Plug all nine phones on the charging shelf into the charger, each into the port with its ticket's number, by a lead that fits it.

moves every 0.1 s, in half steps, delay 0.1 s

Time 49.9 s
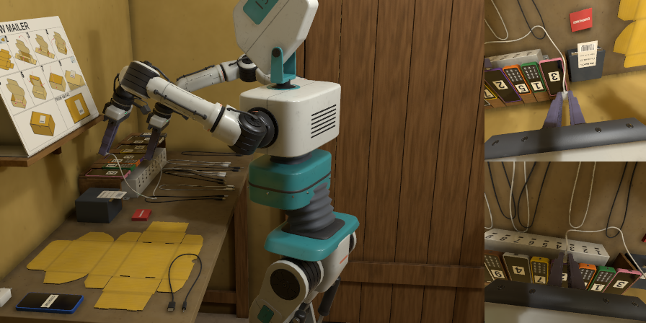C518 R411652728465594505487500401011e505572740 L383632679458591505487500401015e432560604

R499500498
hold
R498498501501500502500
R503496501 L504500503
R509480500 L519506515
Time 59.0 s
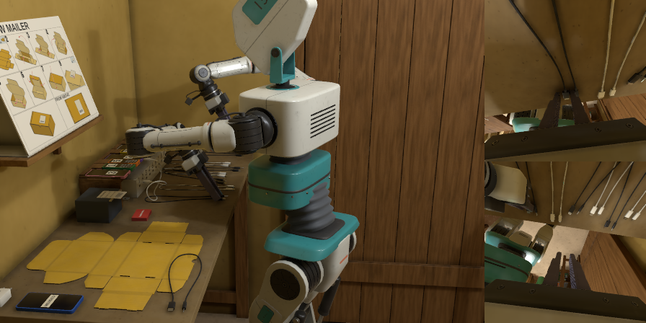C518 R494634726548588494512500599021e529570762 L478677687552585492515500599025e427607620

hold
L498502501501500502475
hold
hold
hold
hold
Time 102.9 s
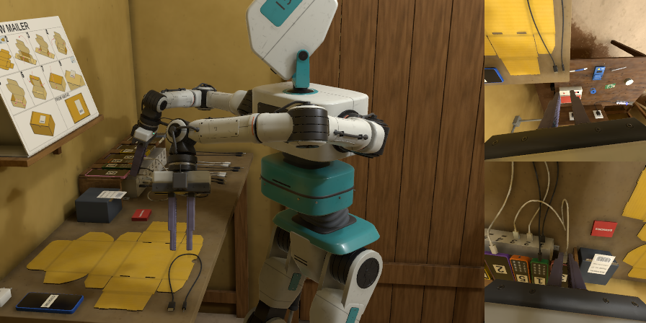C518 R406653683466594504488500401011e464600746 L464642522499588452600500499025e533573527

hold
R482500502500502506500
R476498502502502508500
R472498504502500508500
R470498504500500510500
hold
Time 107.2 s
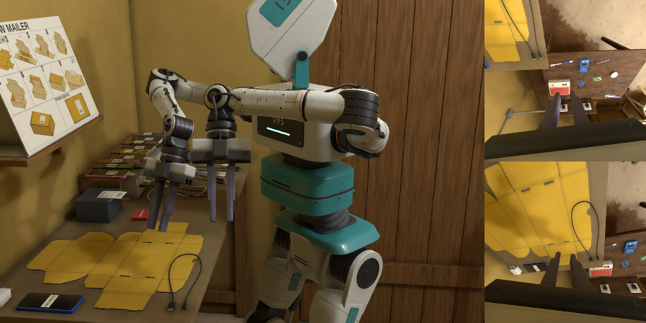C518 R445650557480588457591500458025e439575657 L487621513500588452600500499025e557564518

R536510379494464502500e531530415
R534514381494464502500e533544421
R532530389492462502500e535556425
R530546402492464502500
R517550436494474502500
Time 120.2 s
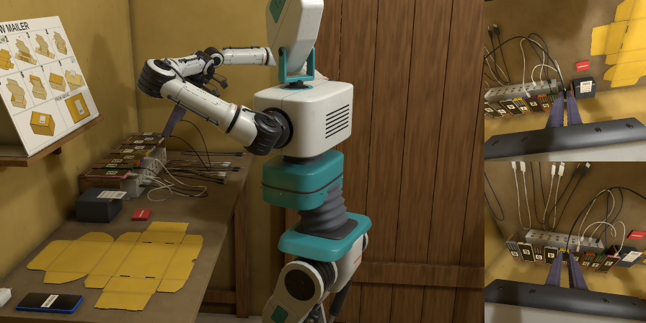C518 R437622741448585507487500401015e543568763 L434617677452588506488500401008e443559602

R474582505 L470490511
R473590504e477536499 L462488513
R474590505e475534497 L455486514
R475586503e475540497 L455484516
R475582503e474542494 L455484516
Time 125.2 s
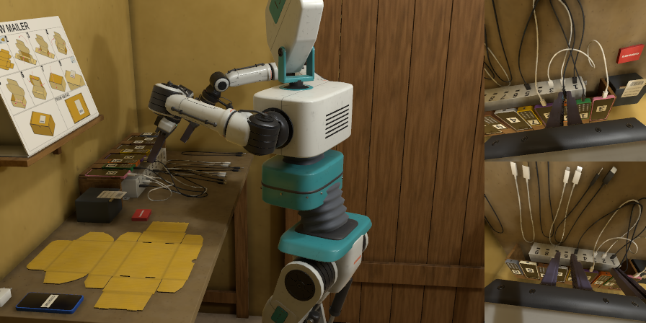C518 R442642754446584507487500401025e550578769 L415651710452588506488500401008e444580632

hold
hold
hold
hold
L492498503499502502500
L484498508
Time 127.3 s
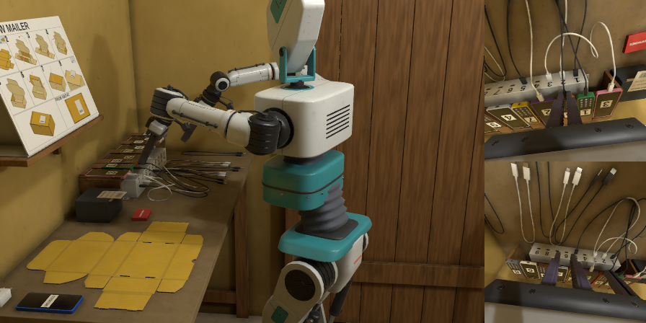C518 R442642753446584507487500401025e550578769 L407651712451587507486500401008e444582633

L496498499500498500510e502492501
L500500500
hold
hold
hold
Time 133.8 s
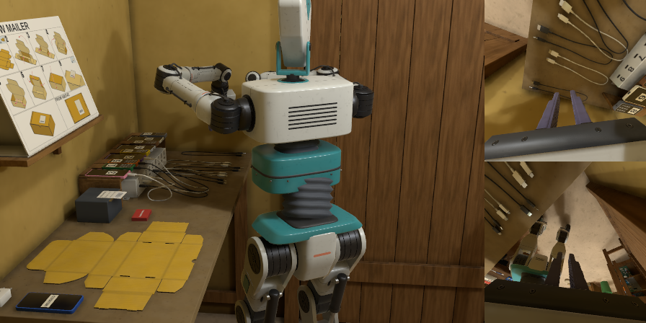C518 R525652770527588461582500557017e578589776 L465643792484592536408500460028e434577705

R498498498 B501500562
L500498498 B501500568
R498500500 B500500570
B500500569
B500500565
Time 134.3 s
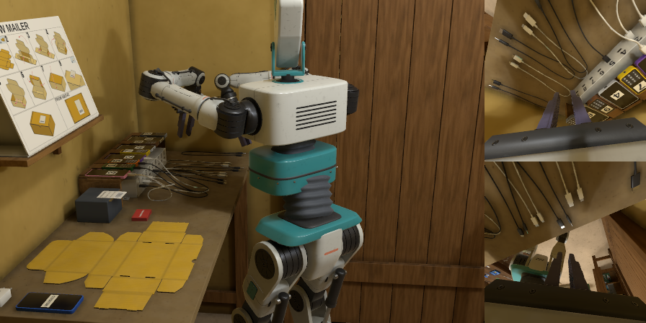C518 R498651761537588469564500577017e548589780 L434643767475592531422500437028e427576675

B500500558
B500500547
B500500535
R502500502 L502500502 B500500521
hold
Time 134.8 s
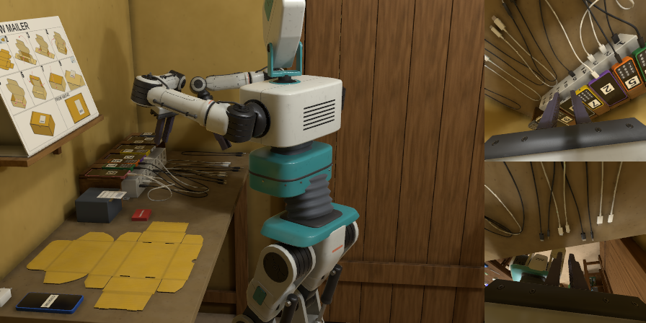C518 R483651752541588476551500586017e529589779 L419643747471592526434500425028e427577656

R503500503 L501500502
R502500500 L501500502
hold
hold
hold
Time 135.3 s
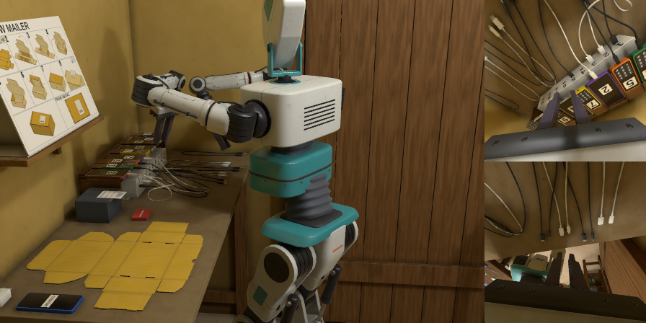C518 R483651752541588476551500586017e530589779 L419643748471592526434500425028e427577656

hold
R493512484 L487492487
R487526466 L472484471
R481538448 L457474455
R477544439 L453472448
R481540448 L459476456
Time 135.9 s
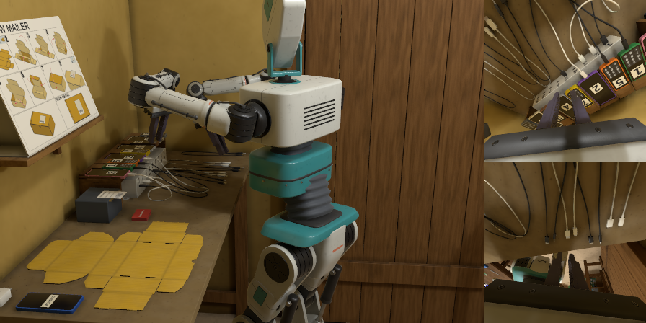C518 R479659742541588476551500586017e524593775 L411638739471592526434500425028e424576646

R485528466500500500500 L472482469
R493514484 L487490485
L497498497
hold
hold
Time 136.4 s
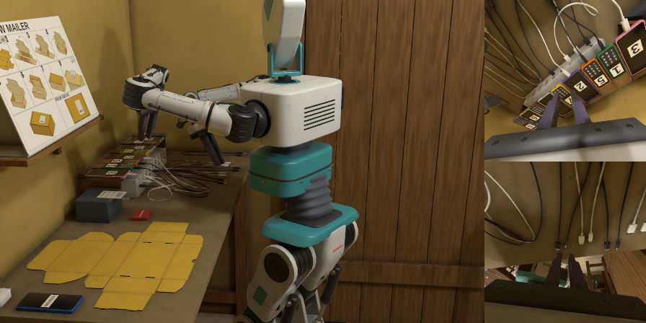C518 R477663737541588476551500586017e522596772 L407635735471592526434500425028e423576642

R497520503e498500500
R497540505500502500500 Le502494500
R497552505
R497554503
R500544502
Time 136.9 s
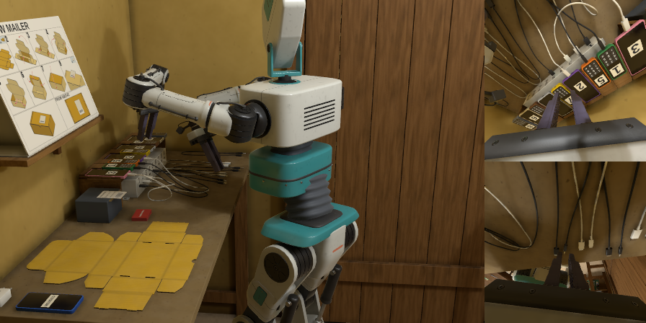C518 R477672738541588475552500586017e521600771 L407635735471592526434500425028e423575642

R500530500
R500516500
hold
hold
R500502500500500500483
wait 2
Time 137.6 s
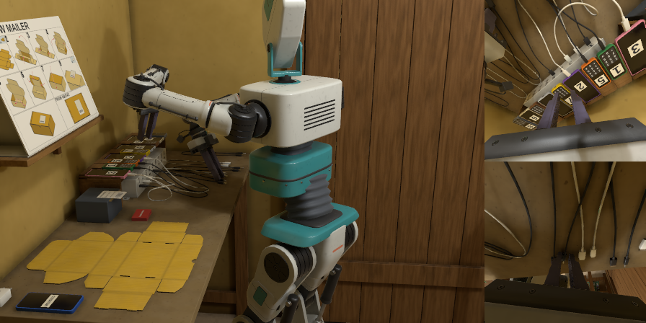C518 R477677738541588475552500586017e521603771 L407635735471592526434500425028e423575642

hold
hold
hold
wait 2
R500480502 L512504501500516500500
R501458504 L528508502502532500500
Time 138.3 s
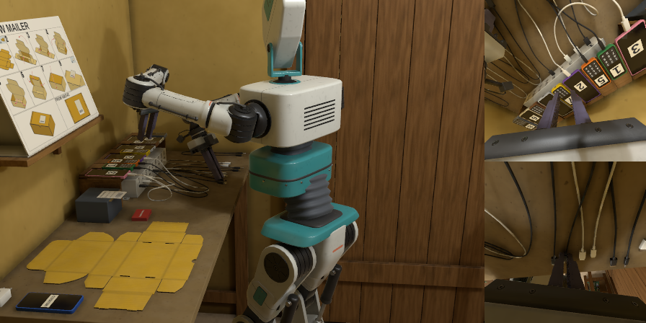C518 R477676738541588475552500586008e521602771 L408636735472592527430500429028e423575642

R506442518 L545510502502548500500
R512442538e520462521 L558512505501562502500
R520460564500498500500 L562516506503568503500
R526482582 L567518503504570501500e493520476
R526494590498498500500 L567518501504570499500e494522480
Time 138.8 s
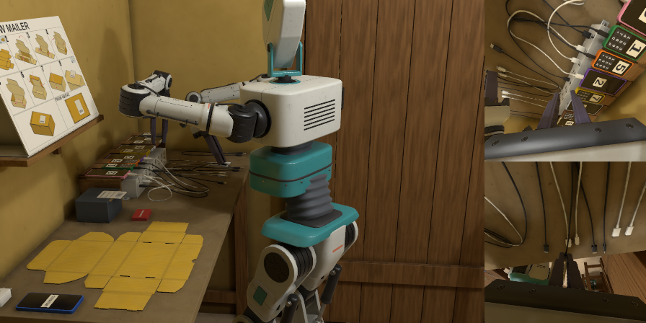C518 R481664751541588476551500586008e527595777 L424639736490591541402500478028e421580634

R528498593500496500500 L567516501504570499500e495524487
R529500589 L566516501502570499500e496524499
R526498584 L568516499502570499500
R520498566500498498500 L568516497504572499500
R512500544 L567516495504572499500
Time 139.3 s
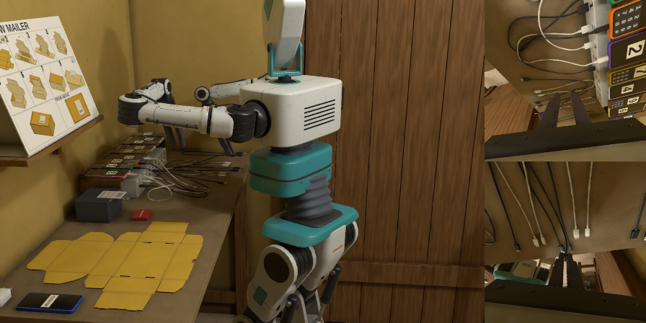C518 R488663774542588476549501587008e534595782 L443644736520589540410500544028e420588634

R506500520 L567516495502570499500
L567516495502570499500e504520544
L565516493503570497500e506516545
L564518490503570497500e510520556
R500502500 L561518492501570496500e514522563
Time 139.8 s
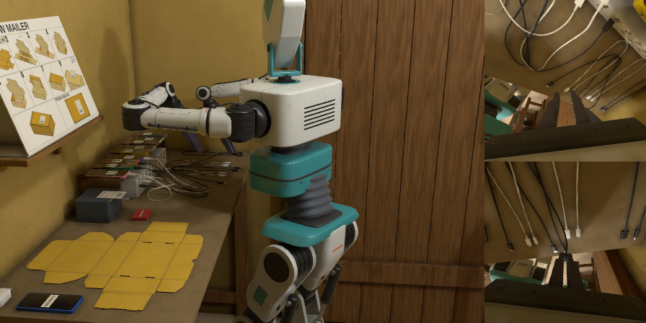C518 R489663777542588477549500587008e534595782 L461648734544588520458500591028e421594646

L558522491501570496500e519518568
L551530491501572496500e525520569
L543534490500570498500e530524573
L535540490500568498500e534522567
L527544490501564496500e535520562
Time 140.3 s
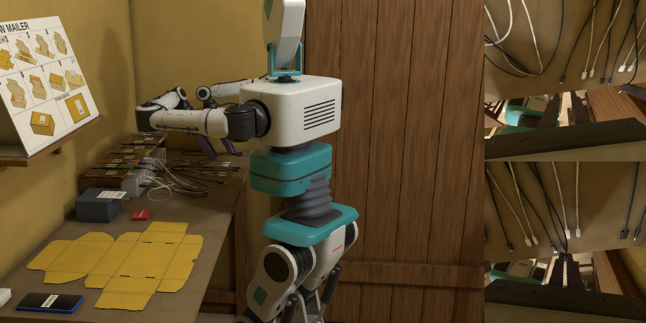C518 R489664777542588477549500587008e534595783 L474657731549586487524500597028e429600665

L518536492500550498500
L509524496500532500500
L502512499500516500500
hold
L500500500
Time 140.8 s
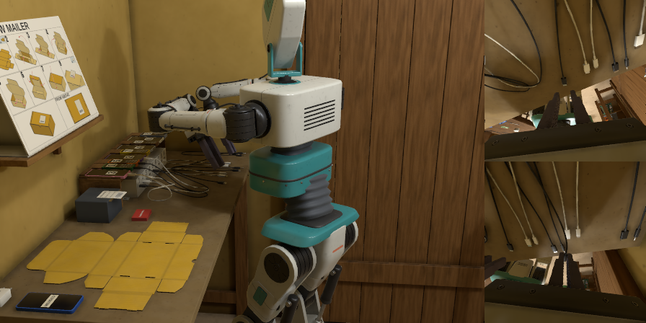C518 R489664777542588477549500587008e534595782 L477663730545585474550500587028e434603673

hold
L502504500
L502520499
L505538497
L505550497
L504556499
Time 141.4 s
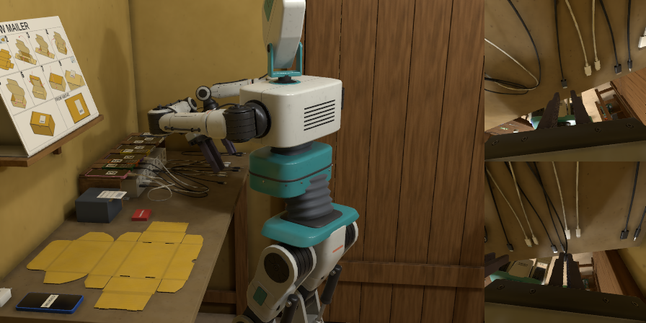C518 R489664777542588477549500587008e534595783 L478669729545585474550500587028e434607673

L502546499
L500530500e502508499
L500514500
hold
L500504500
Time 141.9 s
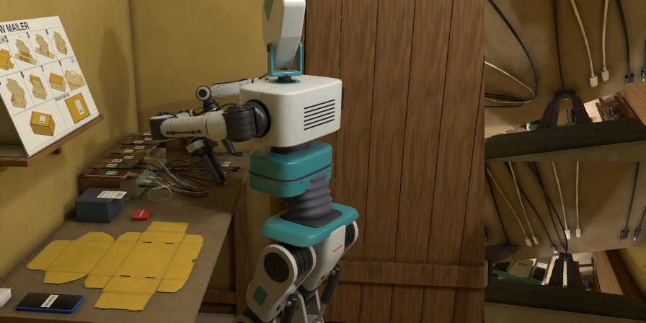C518 R489664777542588477549500587008e534595782 L478677729545585474550500587028e435610673

L500504500500500500472
hold
hold
hold
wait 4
R495478497500510500500 L502478500500498500500
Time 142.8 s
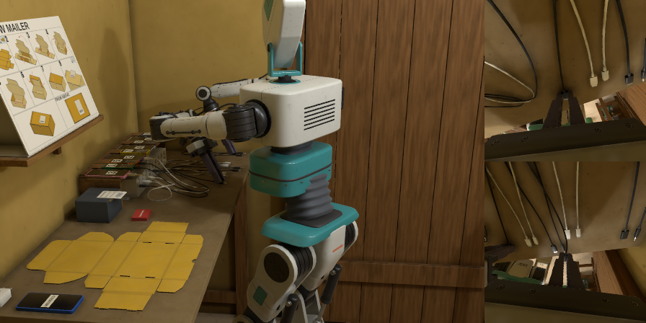C518 R489664777542588477549500587008e534595782 L478677729545585474550500587015e435610673

R489454493500524500500 L500452500500492500500
R486430489500538500500e513466505 L496428501500472500500
R483414484500548500500e515460508 L493416503500452500500
R477402482500554500500e519458506 L491416502499440498500
R477400482498556500500e523456505 L489422504499434498500
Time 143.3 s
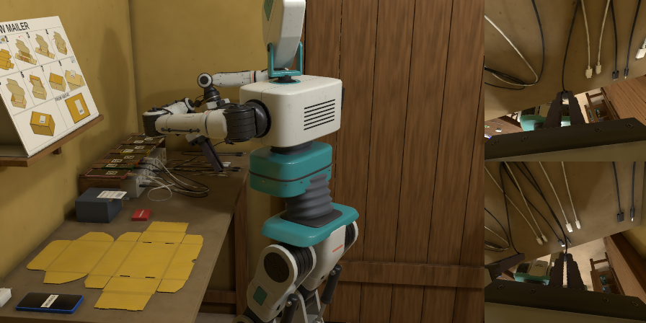C518 R484644774530588463578500563008e538586784 L477658730551585490519500598015e427602662

R479400485498556500500 L487424505499432498500e467462422
R477400484500554500500e513476505 L487424505500432498500e474458426
R473404482500556500500e522458501 L485426505500432498500e477458429
R468410480498558500500 L483426504499432498500e487454433
R456418476498560500500 L481426504499432498500
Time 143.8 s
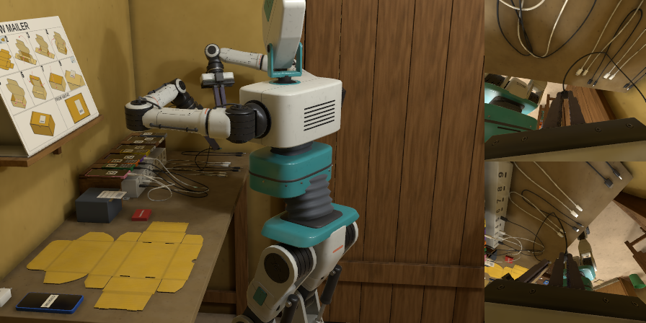C518 R478619770509588453598500519008e544574784 L473639731549585522460499592015e421590643

R446434469500560500500 L479430501500430498500
R433452460500560500500 L473434500500430498500
R423466453500560500500 L468438497500432498500
R417482452500560500500e488474483 L457448492500432498500e510450455
R413494449500558500500e487474478 L446460485500430498500
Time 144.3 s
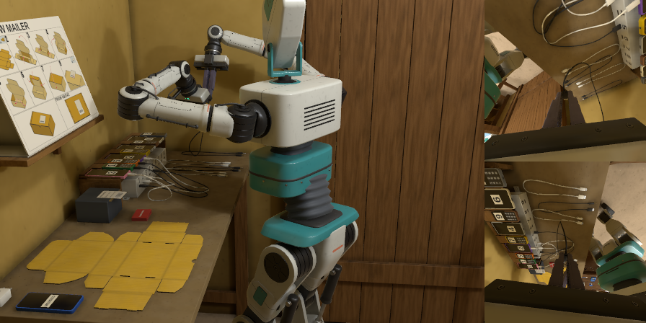C518 R460604759482588456593500463008e543566781 L466621731526584548412499548015e421576628

R413506449500558500500e481480477 L437470479500430500500
R414518453500560502500e478484479 L428480475500430500500
R423534462500562502500e482482479 L422486474500430500500
R436548467500562502500e484482480 L421488469500430500500
R450566476500560500500e484486480 L421490467500430500500
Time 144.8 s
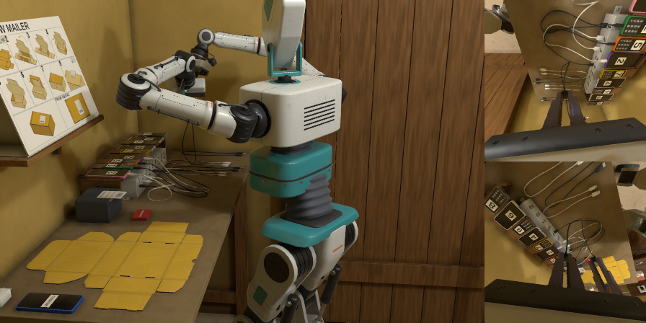C518 R437609747461588472557500418008e537561774 L446614724490583554402500483015e424568619

R460582485500560500500e483484476 L421490467500430500500
R469592491500558500500e480484473 L422490465500432500500
R478596497500554500500e471488467 L424490464500432500500
R480594499500550500500e462492458 L425488462500430502500
R477590501500542500500e455502455 L425488462500430502500
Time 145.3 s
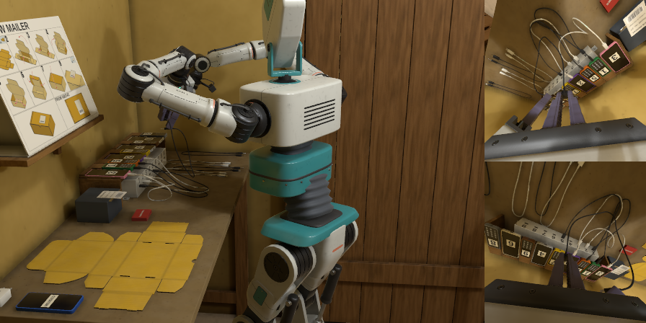C518 R427635743452588499502500400008e529557765 L422611714456583534439500421015e427562620

R473576502500528502500 L429488463500434502500
R470560503500516502500 L434492464500438502500
R472544504500508500500 L451494472500452502500
R477532503 L467494482502468500500
R487516501 L484496490502484500500
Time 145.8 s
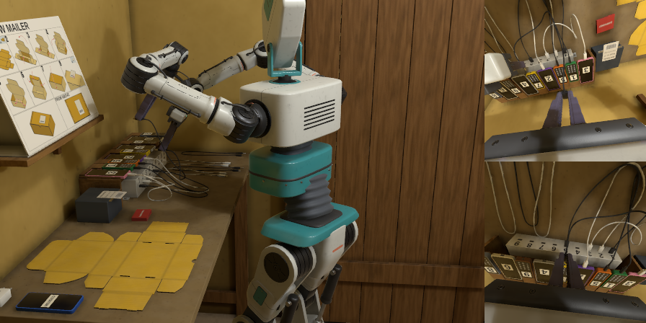C518 R420650744452588506487500401008e519564759 L408609706445583510482500402015e428559626

R496504499
hold
hold
hold
hold
R490500498500502500500
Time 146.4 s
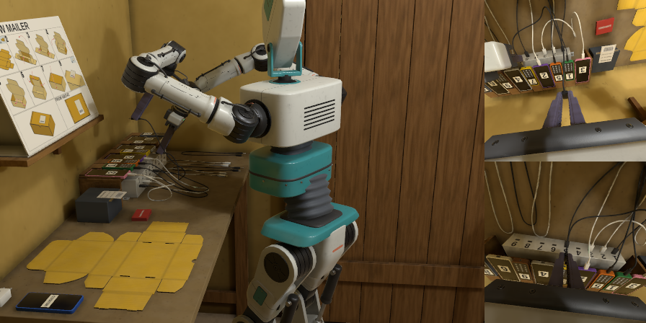C518 R419652744452588506488500401008e519565759 L406608705444583508487500401015e428559627

R483500494
R483502494
R485500501
R487500503
R485500503
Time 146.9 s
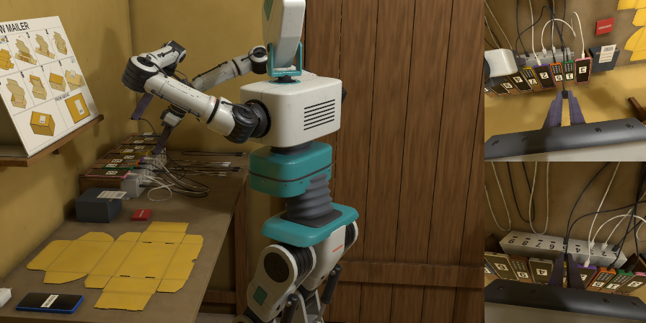C518 R415651744452588506487500401008e516568757 L406608705444583508487500401015e428559627

hold
hold
hold
hold
R487498501501500504500
R479498503
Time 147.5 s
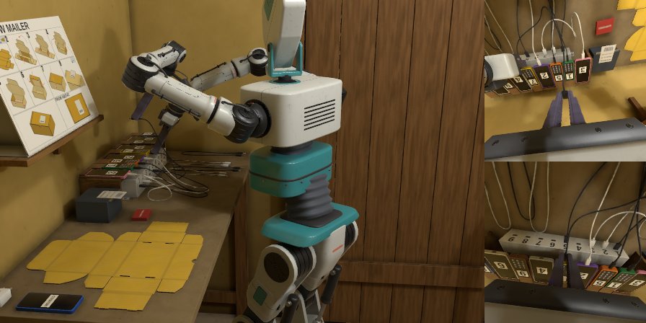C518 R414652744452588506487500401008e515569757 L406608705444583508487500401015e428559627

R474496504501500506500
R470494505500500508500
R476494505
hold
hold
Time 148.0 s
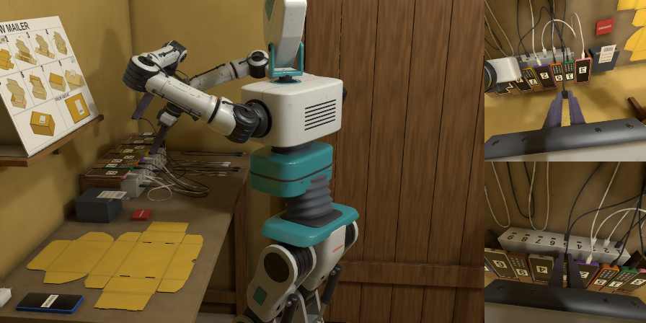C518 R412652744452588506487500401008e514571756 L407608705444582508487500401015e428559627

R487498503501500504500
R498500500500500500510e501492496
hold
R498500500
R498500500
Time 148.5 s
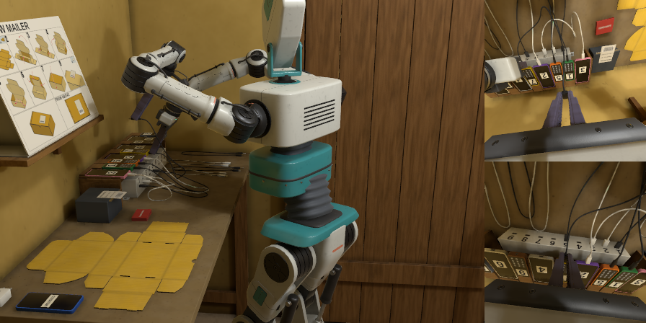C518 R412652744453588506487500401008e514570756 L406608705444583508487500401015e428559627

hold
hold
R502496500
R515478499
R531460497500502500500
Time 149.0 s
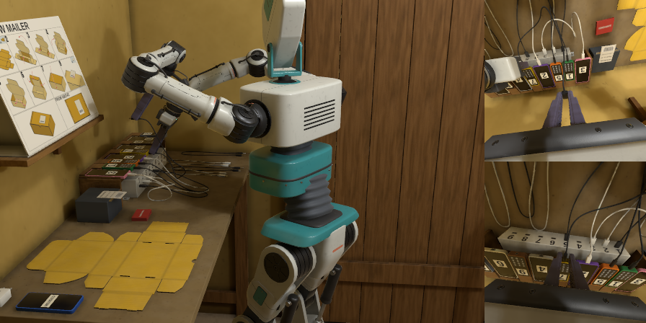C518 R414648744452588506486500401018e515568756 L406608705444583508487500401015e428559627

R560452499500510498500
R586458501499516496500e555420509
R600470503499520496500
R604482504499524496500
R606488504499526494500
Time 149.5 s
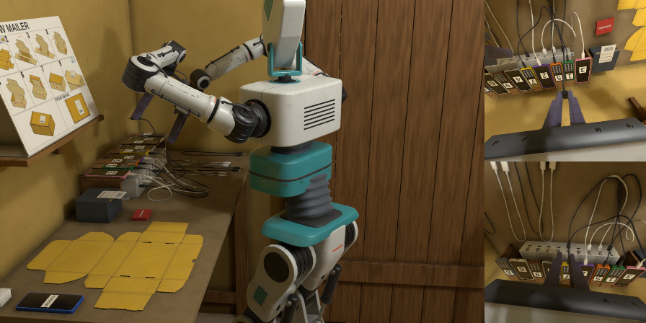C518 R436640744455588513472500404018e530548758 L406608705444583508487500401015e428559627

R605488506499526494500e560444489 L501502504
R606486504497524493500e562448488 L508512520
R608488504497524493500e565456495 L518526539
R607488506497526493500e565472513 L527540562
R605488506497526495500e565488529 L532548575
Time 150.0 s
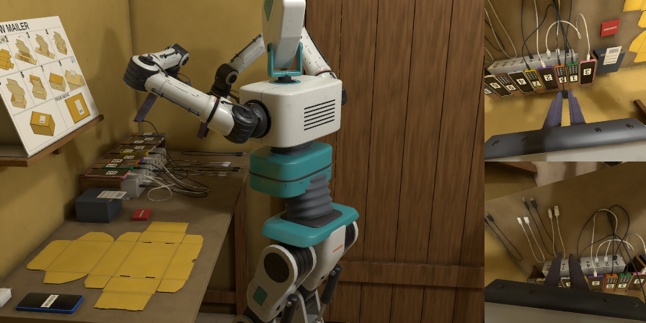C518 R466636744463590521450500414018e548535757 L410614713444583508487500401015e428560636

R604488504497524495500e566496534 L534552582
R602488503497524493500e564504535 L536554582
R582490503499520496500e551506528 L536554582
R555494502499514498500e534508522 L534552582
R529498500e515506514 L532552581
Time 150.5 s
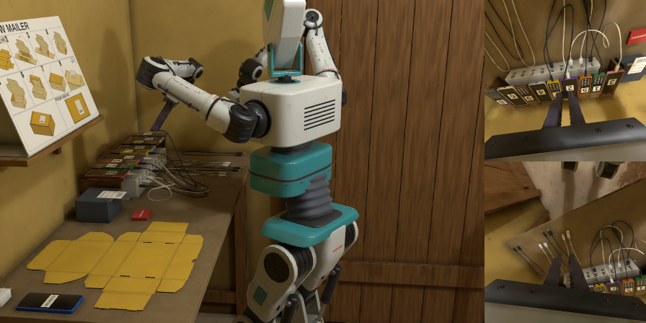C518 R489633745469592526434499425018e564535765 L420628736444583507487500401015e434564660

L534552582
L534554582
R500500500 L533554579
L528560572e546540568
L519568560e542542557
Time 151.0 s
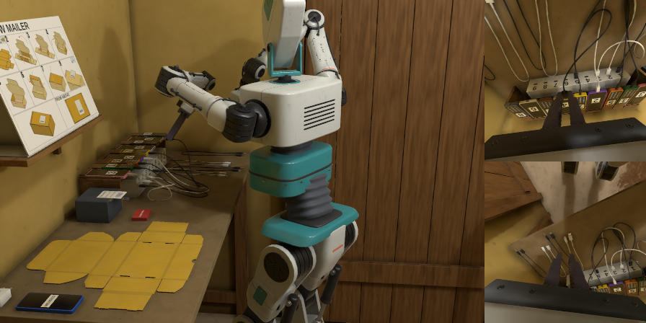C518 R490633745470592526434500425018e565536765 L429644758444583507487500401015e445575682

L500574537
L482578514
L475574502
L473564500500500500500
L475550502
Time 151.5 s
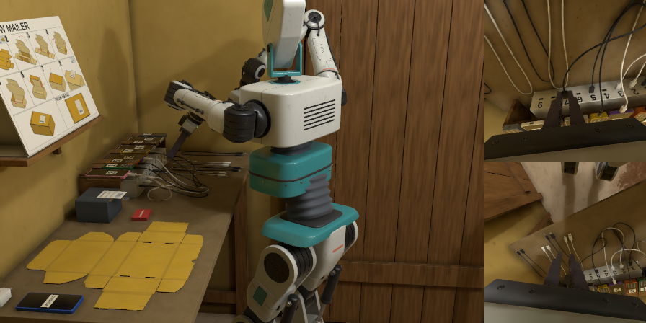C518 R490633745470592526434500425018e565536765 L425666763444583507487500401015e447588687

L481536504
L489518502
hold
hold
L491500502
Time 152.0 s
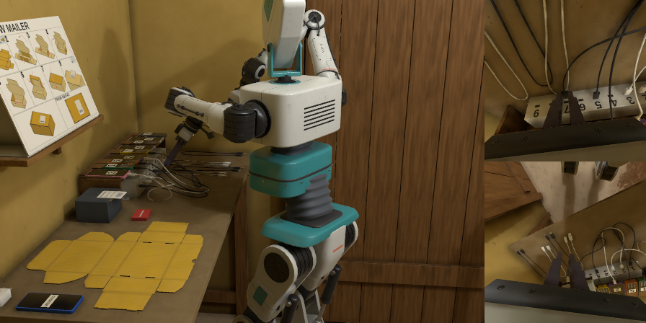C518 R490633745470592526434500425018e565536765 L423669763444583508487500401015e447592688

L483500504500498498500
L483500502
L487498501
L489498502
L487500501e503496505
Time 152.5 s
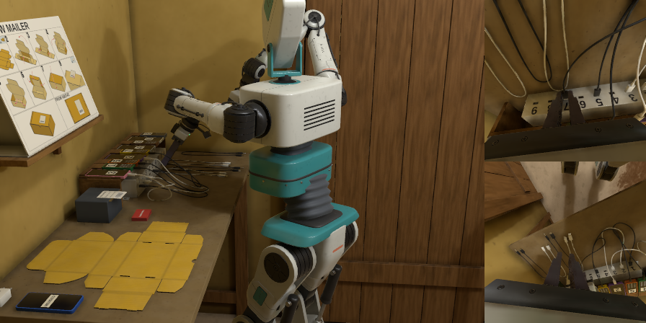C518 R490633745470592526434500425018e565536765 L419669764445583507488500401015e447592688

L485500501500500502500
L482498500
L482498500501500504500
hold
hold
